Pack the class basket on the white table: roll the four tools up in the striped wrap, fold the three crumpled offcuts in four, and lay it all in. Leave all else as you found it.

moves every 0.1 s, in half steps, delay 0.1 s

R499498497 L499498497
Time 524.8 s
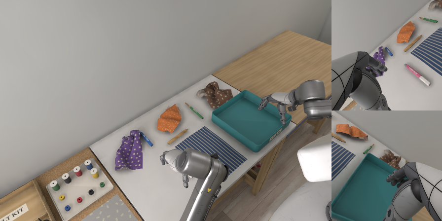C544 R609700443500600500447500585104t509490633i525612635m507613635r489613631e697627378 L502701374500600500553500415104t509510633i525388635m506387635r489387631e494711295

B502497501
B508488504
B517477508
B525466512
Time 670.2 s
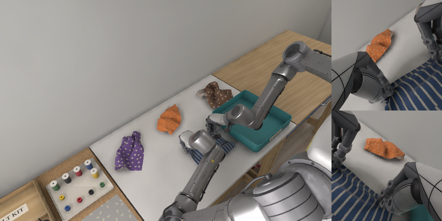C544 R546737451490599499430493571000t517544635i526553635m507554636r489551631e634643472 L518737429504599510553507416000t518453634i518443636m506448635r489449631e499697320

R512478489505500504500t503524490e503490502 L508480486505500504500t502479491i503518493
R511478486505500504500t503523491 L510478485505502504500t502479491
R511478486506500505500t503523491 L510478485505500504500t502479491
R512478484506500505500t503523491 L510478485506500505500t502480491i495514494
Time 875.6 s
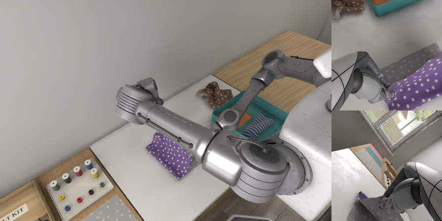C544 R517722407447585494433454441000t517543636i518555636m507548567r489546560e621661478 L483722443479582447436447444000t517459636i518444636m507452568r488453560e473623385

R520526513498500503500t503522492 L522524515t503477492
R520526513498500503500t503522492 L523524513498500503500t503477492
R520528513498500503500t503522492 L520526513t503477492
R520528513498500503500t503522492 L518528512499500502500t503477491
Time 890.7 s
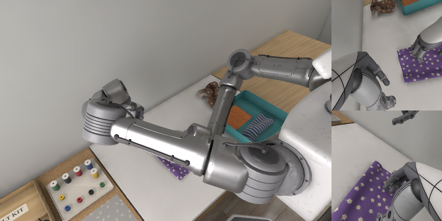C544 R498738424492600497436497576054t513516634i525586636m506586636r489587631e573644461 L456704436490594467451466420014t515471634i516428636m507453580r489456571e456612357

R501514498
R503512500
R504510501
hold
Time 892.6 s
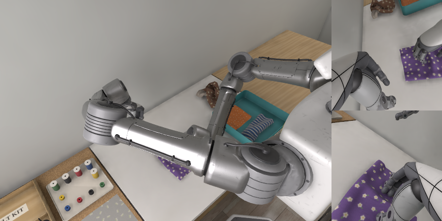C544 R498739424492600496435498576040t513517634i525572636m506575635r489574631e573646461 L456704436490594467451466420014t515471634i516428636m507453580r489456571e456612358

Rt500501500i500494500m500496500r500495500
Rm500496500r500495500
Ri500496500m500496500r500495500
Ri500495500m500496500r500495500
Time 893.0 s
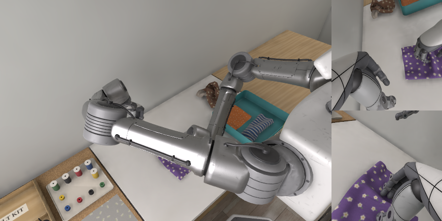C544 R498739424492600496435498576034t513517634i525566636m506569635r489568631e573646461 L456704436490594467451466420014t515471634i516428636m507453580r489456571e456612358

Ri500495500m500496500r500495500
Ri500495500m500496500r500495500
Ri500494500m500496501r500495500
Ri500495500m500496501r500495500
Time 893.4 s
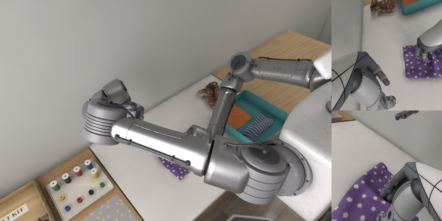C544 R498739424492600496435498576029t513517634i525560636m506564635r489562631e573646461 L456704436490594467451466420014t515471634i516428636m507453580r489456571e456612358

Ri500494500m500496501r500495500
Ri500494499m500496500r500495500
Ri500495499m500496500r500495500
Rm500496500r500495500
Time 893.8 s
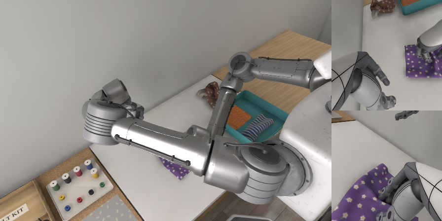C544 R498739424492600497435497576022t513517634i525552635m506558635r489555632e573646460 L456704436490594467451466420014t515471634i516428636m507453580r489456571e456612358

Rm500496500
Rm500496501
Rm500496501
Rt501508500i500499499m500501500
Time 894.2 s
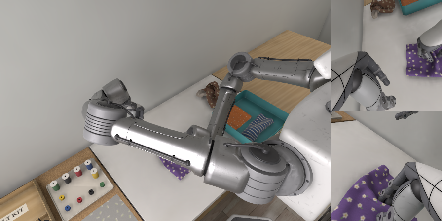C544 R498739424492600497435497576019t513517634i525551635m506553635r489552632e573646460 L456704436490594467451466420014t515471634i516428636m507453580r489456571e456612358

Rt502523497i498492497m500499499
Rt504536492i496486494m500496497
Rt504539488i495484492m499492496
Rt503531488m499491496
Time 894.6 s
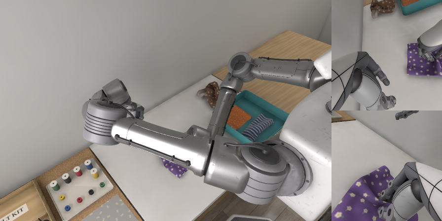C544 R498739424492600497435497576000t516532633i523547633m506550633r489552632e574646460 L456704436490594467451466420014t515471634i516428636m507453580r489456571e456612358

Rt503530489i496485492
Rt503531488m500491496
Rt503532488
Rt503532487
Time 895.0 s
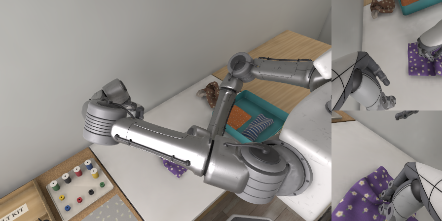C544 R498739424492600497435497576000t516533633i524547633m505549634r489552632e574646460 L456704436490594467451466420014t515471634i516428636m507453580r489456571e456612357

Rt503532487
Rt503531488i495486492
R503506500t503528490i496487494m500493497
R503504500t502525491i496489494
R504496501t502523492i496489494m501494497e497492500
R504486501t502522493i497490495
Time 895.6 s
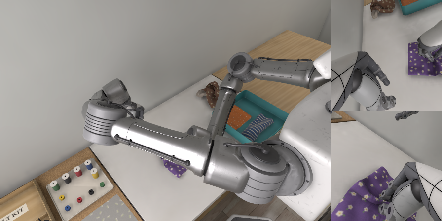C544 R498739424492600497435497576000t516533633i525548634m505550634r489551631e573645460 L456704436490594466451466420014t515471634i516428636m507453580r489456571e456612357

R503476500t502521493i496491495m501494497
R503468500t502521494i496491496m499494497
R503464500t502520493
R503464500t502519494
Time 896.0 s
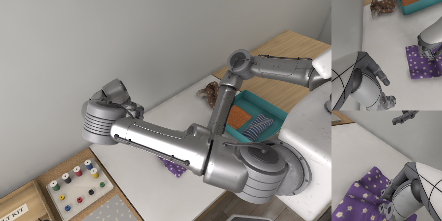C544 R498734424491600497436496576000t516534633i526549634m506550635r489551631e573641462 L456704436490594466451466420014t515471634i516428636m507453580r489456571e456612357

R503466500t502519494i495492496e498474506
R503466500t502520494e498472506
R503466500t502519494e501472508
R504464501500498500500t501519494
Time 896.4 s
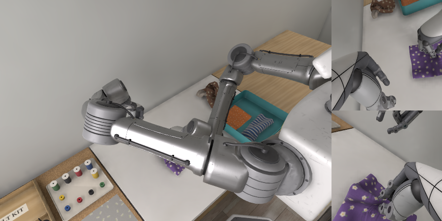C544 R498727424491600497436496576000t516535633i525550634m505550635r489551631e573636463 L455704436490594466451466420014t515471634i516428636m507453580r489456571e456612357

R508462503500494500500t501518494i496490495
R509460505500492500500t501518494
R509458505500490500500t501518494m500495497
R509458505500490500500t501518494i498489495e513464516
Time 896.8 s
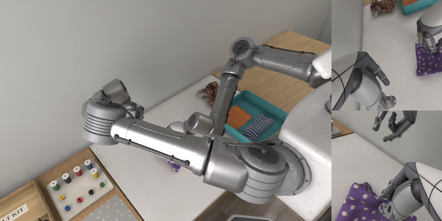C544 R499719425491600497432496573000t516535633i523551634m505550635r489551631e575630467 L456704436490594466451466420014t515471634i516428636m507453580r489456571e456612357

R511460506500490500500t501518494e513462516
R511460506500490500500t501518494e513462516
R513464506498488499500t501518494
R518464509498486499500t501518494
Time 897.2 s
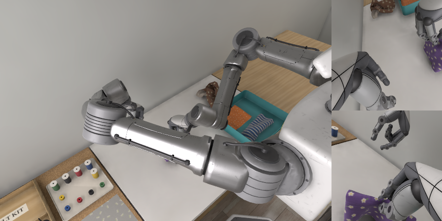C544 R500711426492600496427496568000t516535633i525550634m505550635r489551631e578622470 L456705436490594467451466420014t515471634i516428636m507453580r489456571e456612357

R523472513500482500500t501518494
R530478516500478500500t501518494
R534482519498474499500t501518494e546472529
R534484519498474499500t501518494e546474526
